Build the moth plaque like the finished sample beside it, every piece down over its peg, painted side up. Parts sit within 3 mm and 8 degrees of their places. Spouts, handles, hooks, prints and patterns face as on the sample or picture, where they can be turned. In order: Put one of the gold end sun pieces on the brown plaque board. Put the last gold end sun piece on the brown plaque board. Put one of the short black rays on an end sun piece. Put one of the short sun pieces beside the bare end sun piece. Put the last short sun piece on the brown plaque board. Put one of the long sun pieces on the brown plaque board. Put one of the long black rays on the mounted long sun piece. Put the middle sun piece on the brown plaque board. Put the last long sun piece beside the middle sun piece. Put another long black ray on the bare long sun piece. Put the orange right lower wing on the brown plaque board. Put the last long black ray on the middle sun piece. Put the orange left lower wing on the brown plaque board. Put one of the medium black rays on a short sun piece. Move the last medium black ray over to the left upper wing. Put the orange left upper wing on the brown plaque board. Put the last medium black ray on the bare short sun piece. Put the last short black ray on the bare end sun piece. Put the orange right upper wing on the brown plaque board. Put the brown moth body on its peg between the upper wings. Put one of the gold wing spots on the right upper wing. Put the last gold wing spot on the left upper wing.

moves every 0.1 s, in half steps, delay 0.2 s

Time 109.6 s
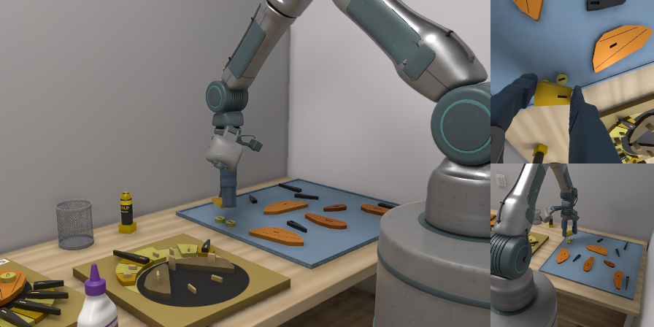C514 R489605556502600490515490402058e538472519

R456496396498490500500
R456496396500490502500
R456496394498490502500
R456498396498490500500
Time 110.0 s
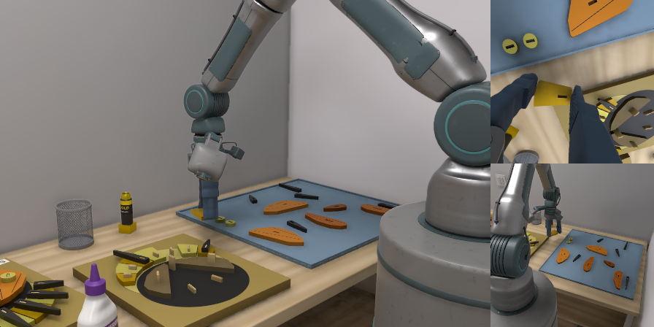C514 R479606532503600491523490403058e533470508

R456500398498490500500
R461504409498490500500
R469510425498492502500
R481514448498494502500
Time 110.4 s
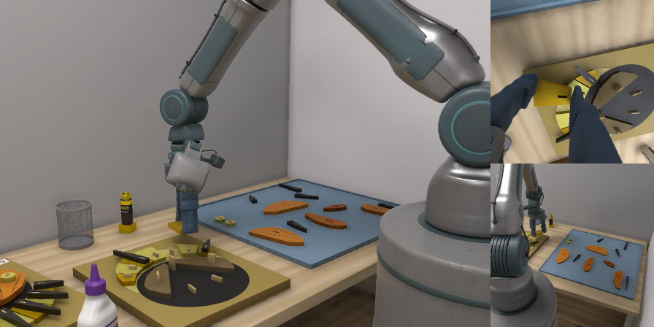C514 R471606515504599491529490405058e527470497

R491512469
R497506486
hold
hold
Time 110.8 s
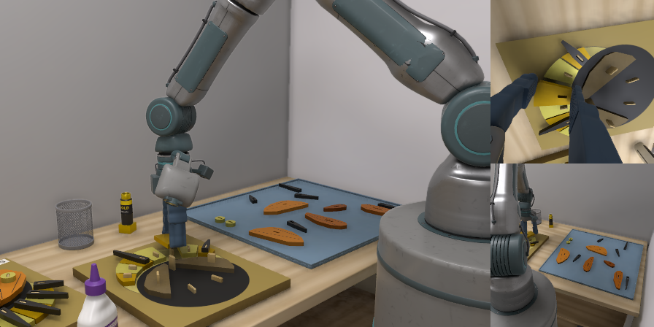C514 R468609507503599490532489406058e524472494

hold
R502498500
R502500500502500500500
R504502500
R504502498
R504502498
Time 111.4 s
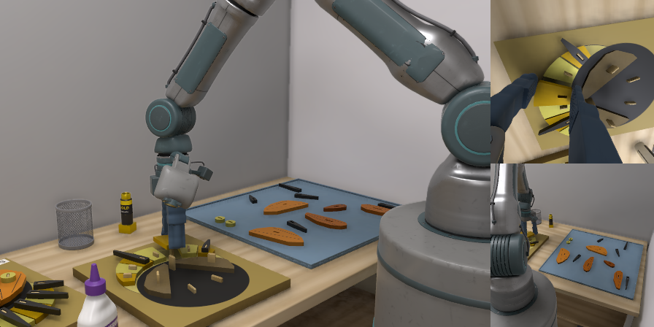C514 R468609507503599491531490406058e524472493

R502502500
hold
R502500500
R504502498
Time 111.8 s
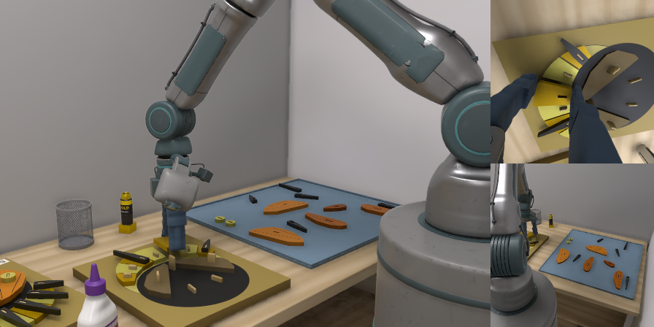C514 R468610507503600491531490406058e523473494

R504506500
R502508500
R502506500
R502506500
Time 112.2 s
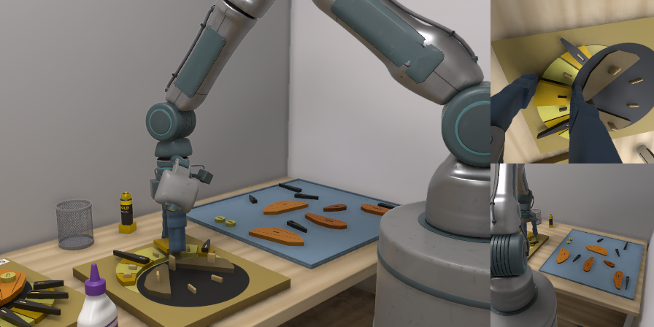C514 R468612507503599491532490406058e523473494

R502506500
R502508500
R502506500
R502506500
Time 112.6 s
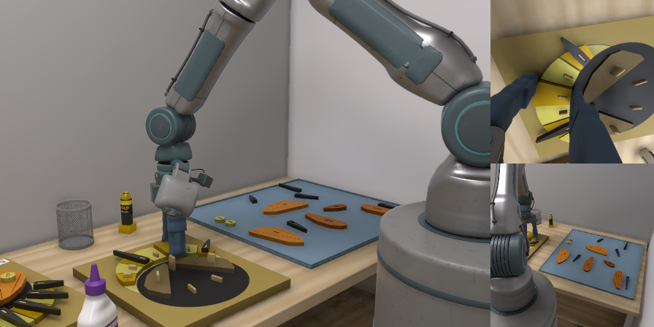C514 R468613507504599491532490406058e522474494

hold
hold
hold
R502498500500500500510
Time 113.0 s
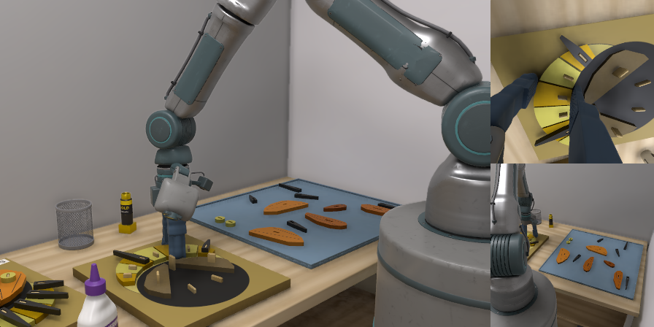C514 R468615507504600491532490406058e521475494

R502498500500500500504
hold
hold
hold
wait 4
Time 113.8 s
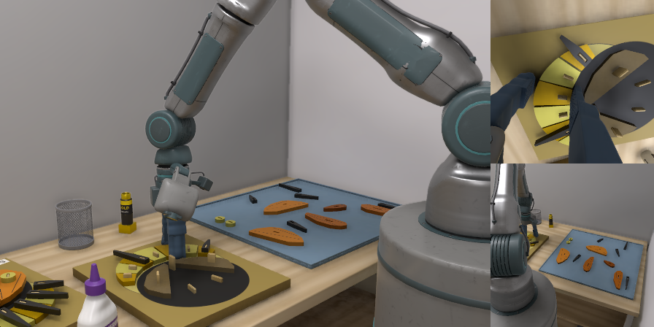C514 R468615507504599491532490406062e521475494

hold
R504492500
R504486500
R506476501500502502500
R513470505500506500500
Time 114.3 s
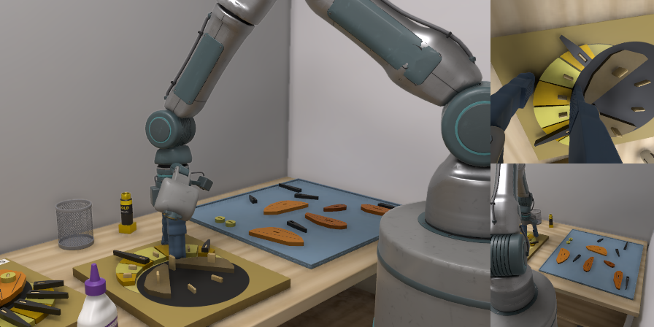C514 R468614507504599491532490406062e522475494

R525468514500516500500
R542470524500526500504
R562478536498538500500
R577486547498548500506
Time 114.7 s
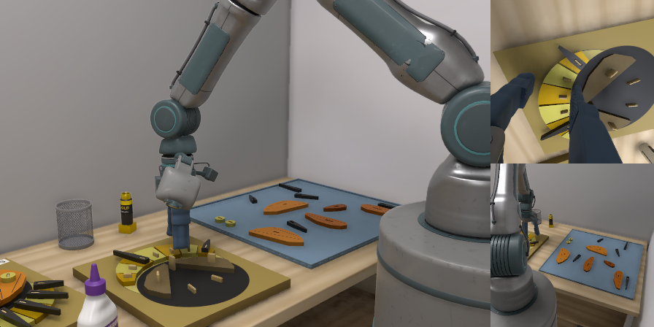C514 R472608510502600490522490403063e527470495

R585494554498554500500
R588496558498556500504
R586496560498556500500
R586496564498558500503
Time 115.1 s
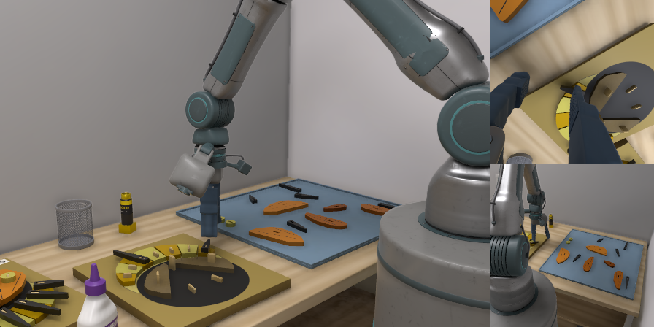C514 R490607522497599488482488402073e536464502

R586498564498558500500
R586498566500556500503
R587498568500556500500
R587498570500556500504
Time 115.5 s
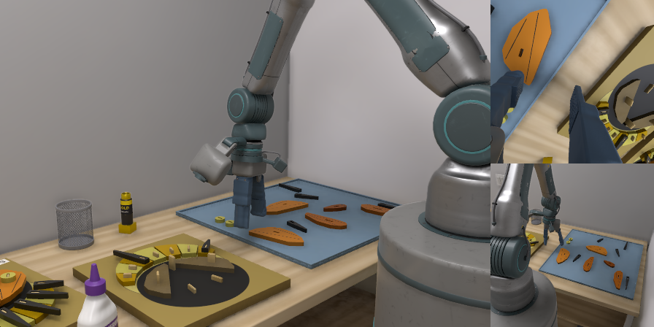C514 R504607533493599489449487415079e546460510

R589498572498558500500
R589498572500558500506
R589498574500556500500
R591498576500556500500
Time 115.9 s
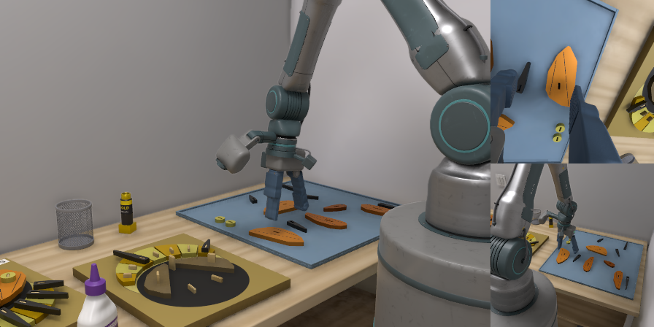C514 R524607549488599492417485446089e557459518

R592498580500556500500
R592498580502558500500
R594498582502558500500
R596498581502558502500
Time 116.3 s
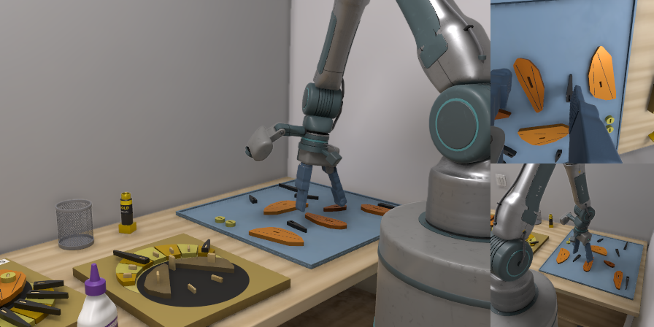C514 R539607563485599496404484477089e569459525

R598498583500556502500
R600500583502556500500
R602502585502556500500
R602506583502556500500
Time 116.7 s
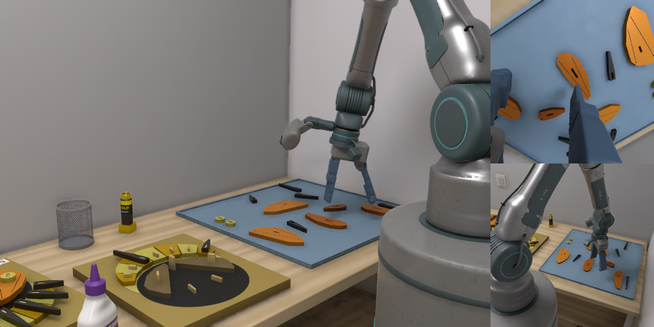C514 R559607579483598502403483516089e581460532

R604514581502556500500
R600522579502554500500
R586528566502546500500
R569526552502536500500
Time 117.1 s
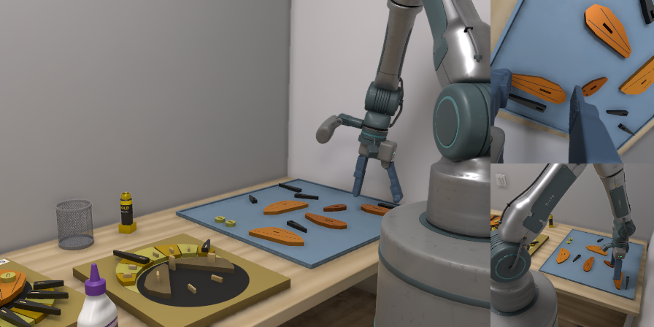C514 R579610596484598509417482552089e593465540

R541520530504522498500
R519514514502510498500
R504506504502504498500
hold
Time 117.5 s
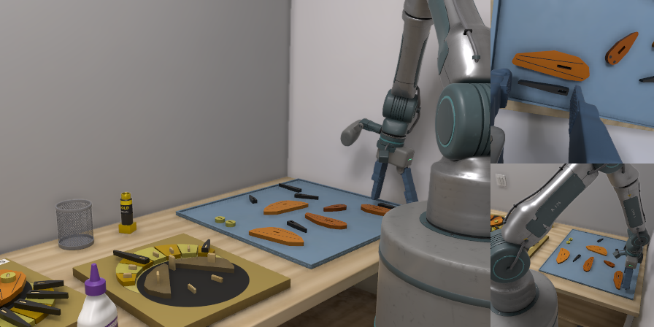C514 R589614604486598512427482566089e598470544

hold
hold
hold
hold
R496498496
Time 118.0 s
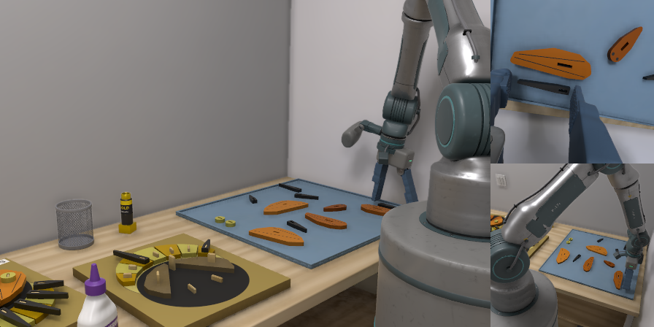C514 R589615604487598512428482567089e598471545

hold
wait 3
R502498498500498500500
R506500499
R506502499
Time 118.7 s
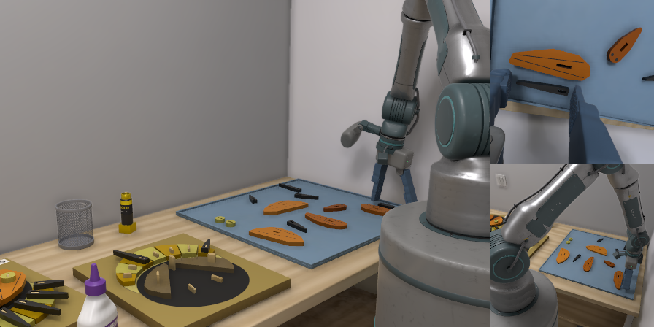C514 R589615604487598512428482566089e597471545

R504502500
R502506498
R500512498
R500514498
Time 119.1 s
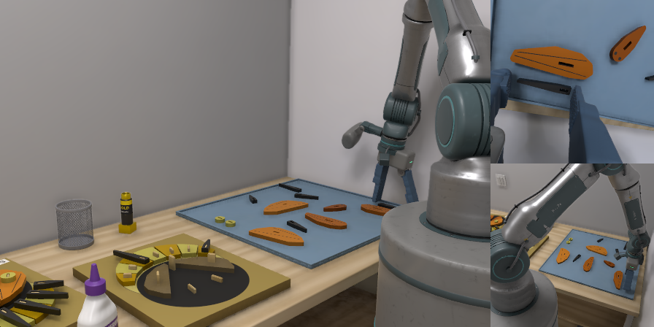C514 R590616604486598512427482566089e598472546

R500510498
hold
R500498496500500500489
hold
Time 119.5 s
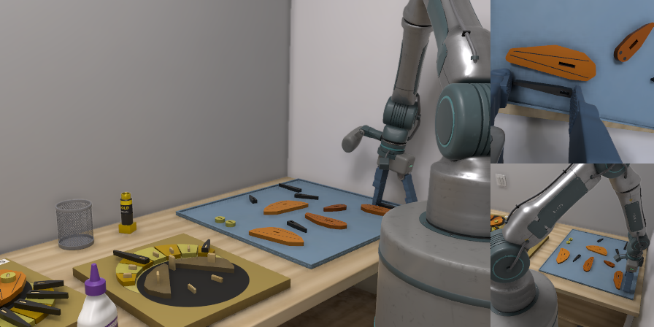C514 R590619604486598512427482566089e598473547

hold
hold
hold
R498498498502500500492
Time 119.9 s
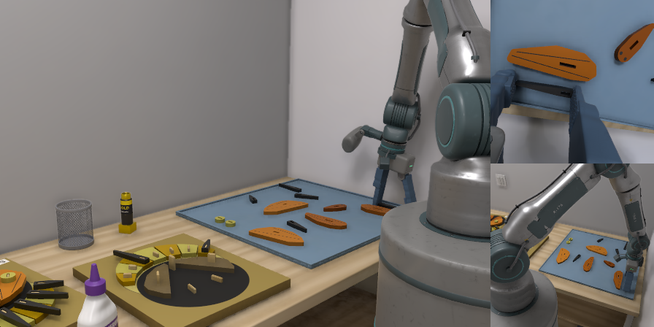C514 R590618604487598512427482566084e598473547

hold
hold
hold
R498494496
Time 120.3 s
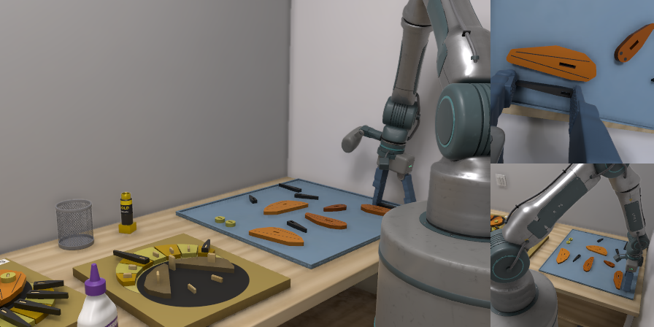C514 R590618604487598512427482566084e598473547

R493486495500498500500
R481476486500490500500
R463468473500482500500
R438460456500468500500
R416458441500458500500
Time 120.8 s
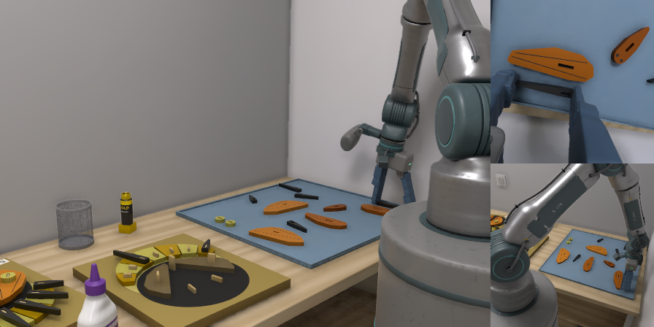C514 R588616603486598512424482563084e596470544

R399460429500448500500
R392464424500444502500
R392472420498442502500
R394482417498442502500
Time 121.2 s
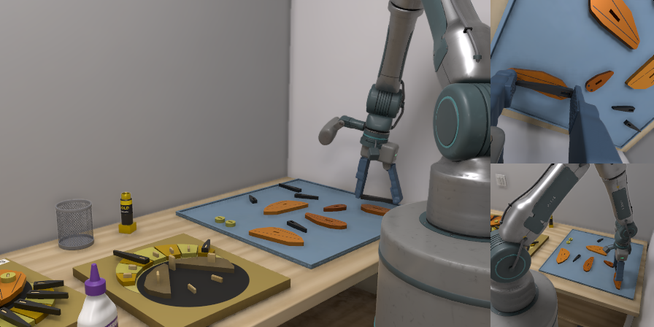C514 R571608591484598508409482537084e586462536

R396492417498442500500
R398496417498442502500
R400498417498442502500
R402498417498442502500
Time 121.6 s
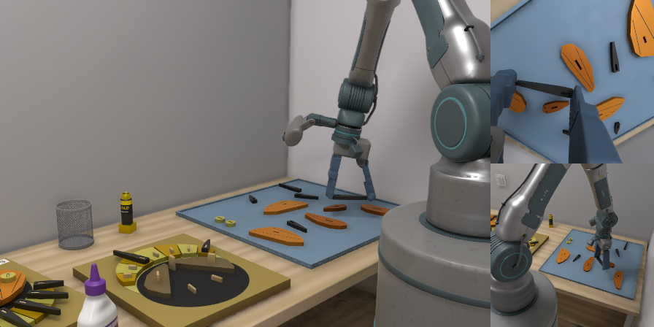C514 R548605574483598500402483494084e575459529

R406498418500442502500
R408498418500442502500
R410498420498442502500
R412498422498442500500
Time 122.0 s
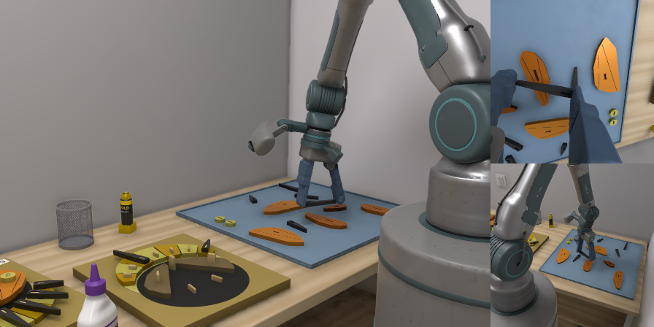C514 R529605558484598493412482456084e564458522

R415498424498442500500
R417498423498442500500
R419498425498442502500
R421498427498442502500
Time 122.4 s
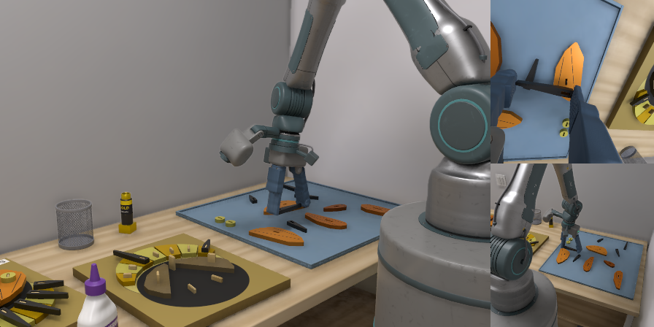C514 R514605544488598487433482428084e553460516

R423498431498442502500
R425498433500442502500
R426498435500442500500
R426496437498442500500
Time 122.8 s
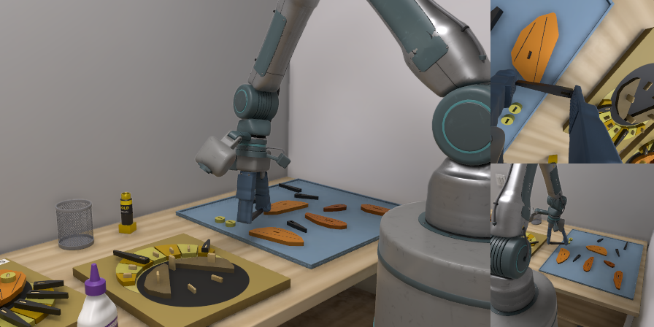C514 R498605530494598483467482408084e542462509

R426496441498442500500
R429496444498444502500
R431498446500444502500
R433500450500446502500
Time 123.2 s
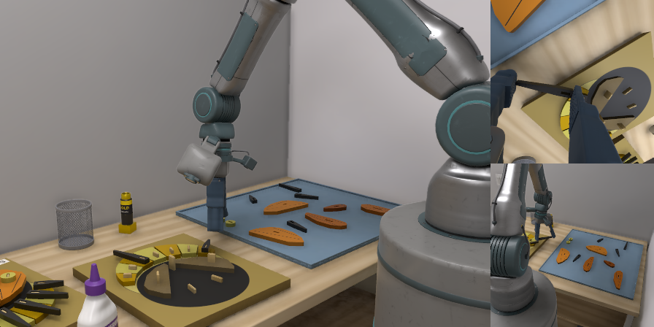C514 R483605518502598481506481402084e532467502

R444508459500454500500
R457512468498466500500
R474514480498478502500
R487510491500488502500
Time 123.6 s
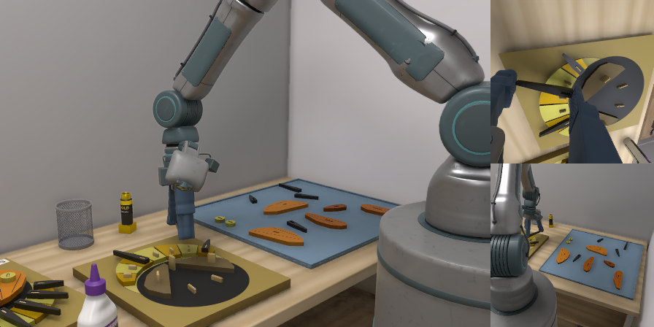C514 R470607509508598483539481410084e524473496

R498504496
hold
hold
hold
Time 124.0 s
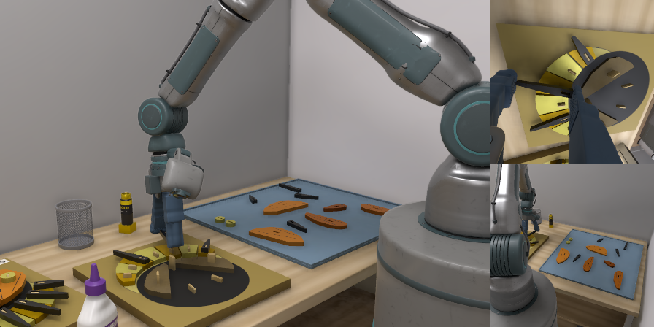C514 R467609507509598483546481413084e522475496

hold
hold
R506498501
hold
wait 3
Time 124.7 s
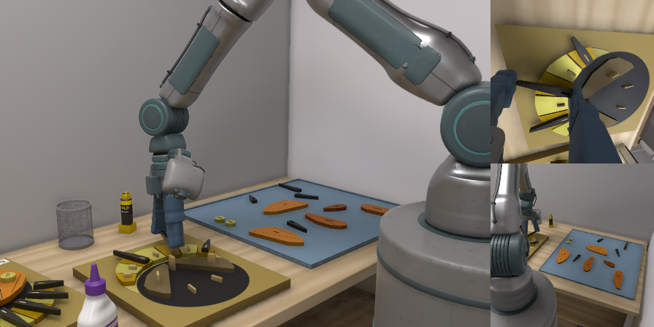C514 R467609508509598483546481413084e522475496

R500498500
R498502498
R498502498
R500502498
R500500500500500500500
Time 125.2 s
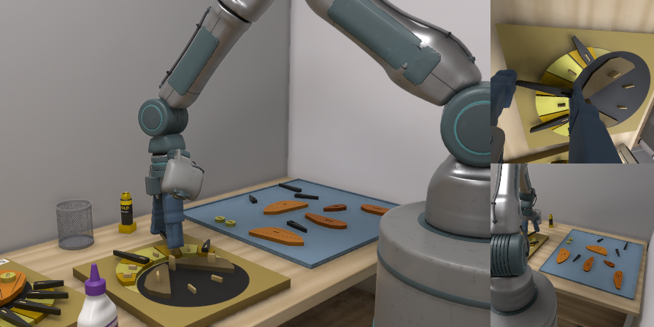C514 R467610507509598483546481413084e522476496

R502500500
R502500500
R504500500
R504502500
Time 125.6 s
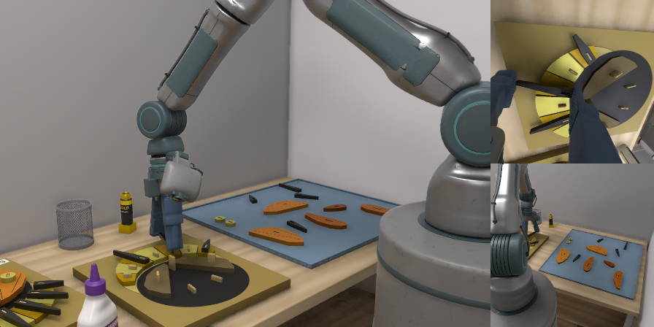C514 R466610507509598483546481413084e521476496

R502504500
R502506500
R504508500
hold
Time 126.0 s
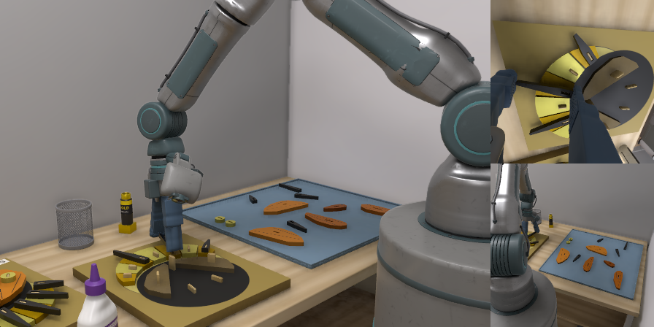C514 R466611508509598483546481413084e521477496

hold
hold
R504498500500500500510
R504498500500500500504
hold
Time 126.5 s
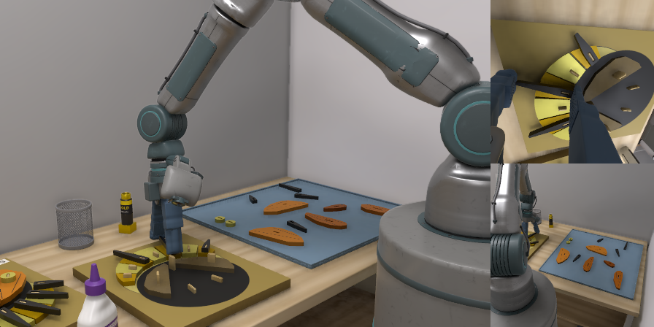C514 R466612507509598483546481413084e521477496

hold
hold
hold
R502494498
R502490498
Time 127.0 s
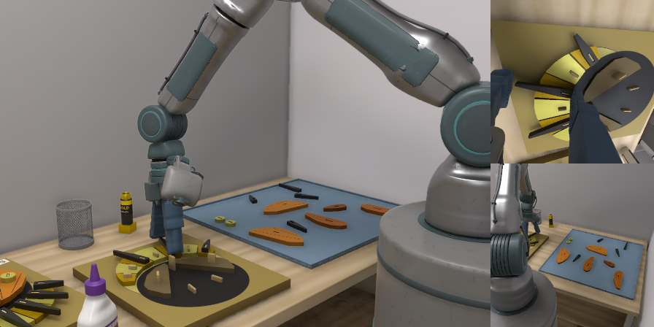C514 R467612508509598483546481413088e520477497

R506484499500502500500
R513478505500504500500
R526474516500508500500
R545476528500512502500
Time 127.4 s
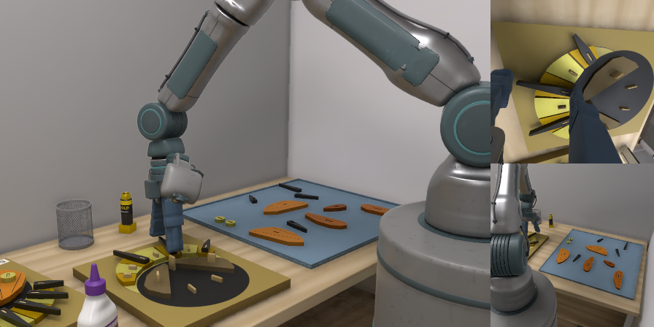C514 R467610508509598483545481413088e522476496

R564484542502518502492
R577490553502522502500
R586494558502526500487
R590498560502526500500
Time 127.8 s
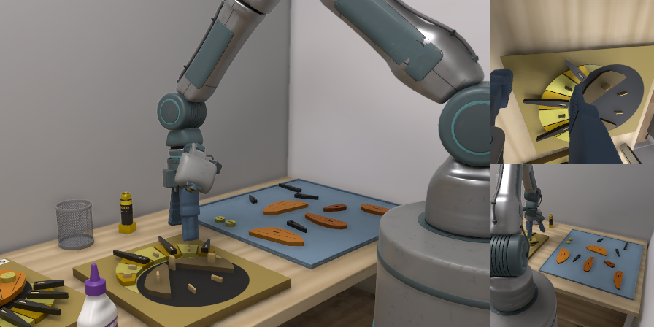C514 R478607515506598483535482408082e529469500

R592498562504526500494
R592498562504526500500
R592498564504528500494
R592498564502528500500
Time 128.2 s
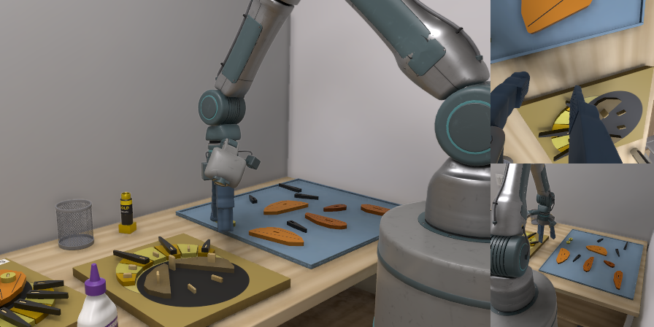C514 R496607528502599484518484403069e539464508

R592498564502526498495
R592498564504526498500
R592498566504526498494
R594498566504526500500
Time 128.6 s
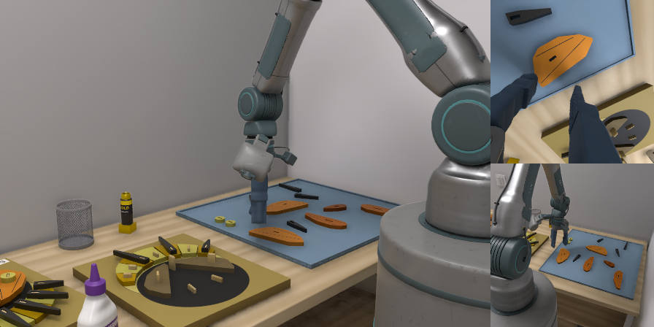C514 R516607542499599485497485401054e549461515

R594498566504526500494
R596498565504526498500
R594496566504528498500
R595498568504528498500
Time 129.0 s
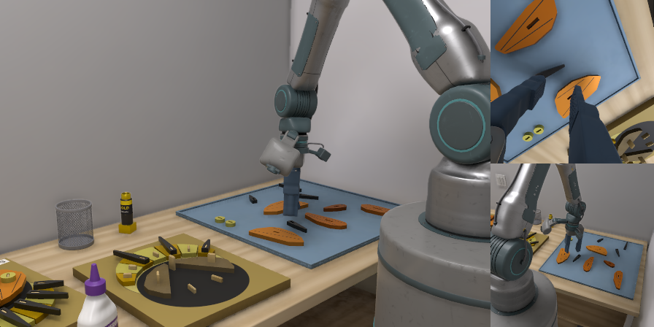C514 R534607555497599487478487403046e561460523

R597498567504526498500
R599498567504526498500
R597498567504526498500
R597502567504526498500
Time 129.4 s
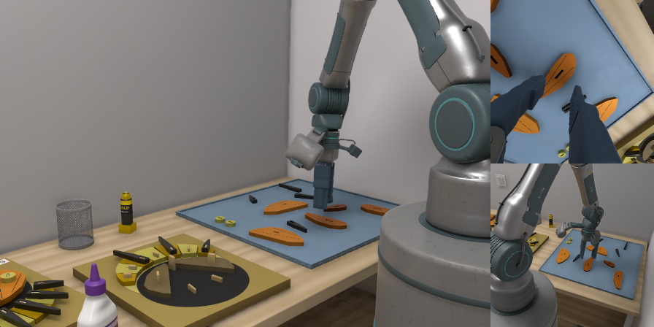C514 R551607567495599489463488408046e572460529

R596510565502526496500
R596518565502526496500
R588524558504524496500
R573526547504520498500
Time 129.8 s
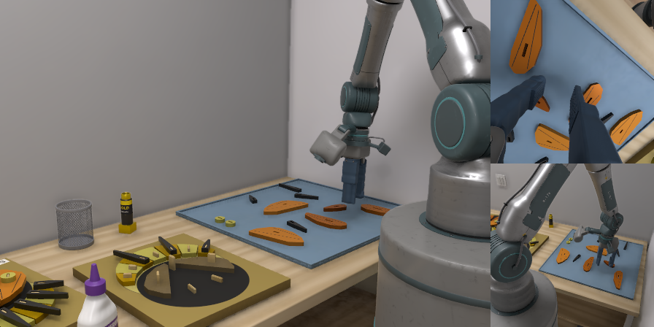C514 R570609580494599491446489416046e584463536

R551524533504514498500
R530518519502508498500
R513510509
hold
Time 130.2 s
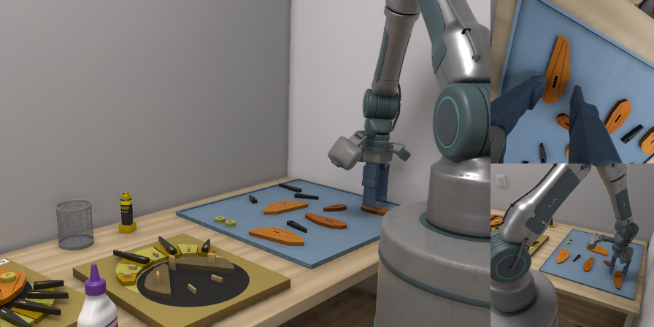C514 R582614588494600493437491422046e590468542

hold
R498498498
hold
hold
R500500498
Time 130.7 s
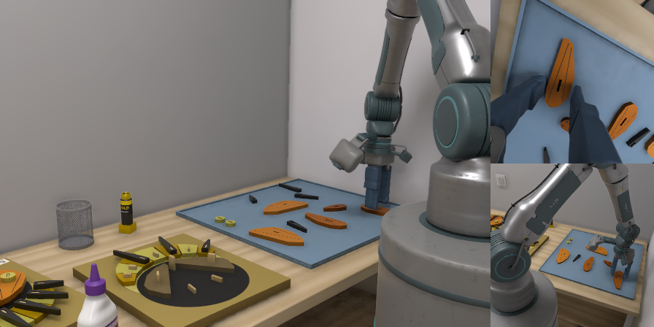C514 R582615588495600493437491423046e590469543

R500504498
R500510498
R500516498
R500514498
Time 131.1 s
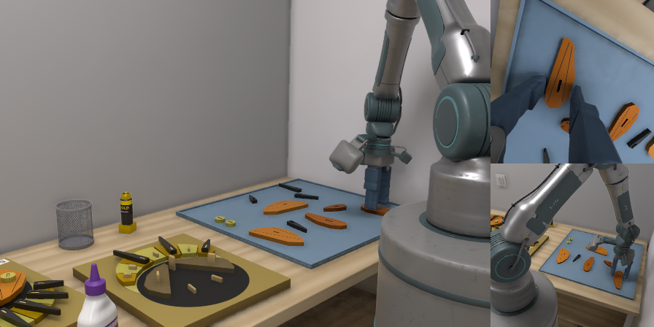C514 R582616588495600493437492423046e590470544

R500510498
hold
R500500496500500500487
hold
